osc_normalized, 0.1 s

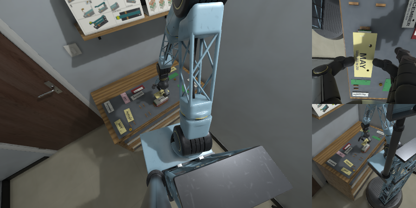R 536 -27 966, 0 0 -100, 95 31 0, 46, tips 0 -37 159, 30 95 177, 0 33 160, -30 95 177. Base. Camera 4 184 1736, 48 -14 -86, -28 -96 0

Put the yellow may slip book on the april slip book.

[0.004, 0.002, -0.011, 0.000, 0.000, 0.000, 0.59, 0.000, 0.000, 0.000, 0.000, 0.000, 0.000, 0.000, 0.000, 0.000, 0.000, 0.000, 0.000, 0.000, 0.000, 0.000]
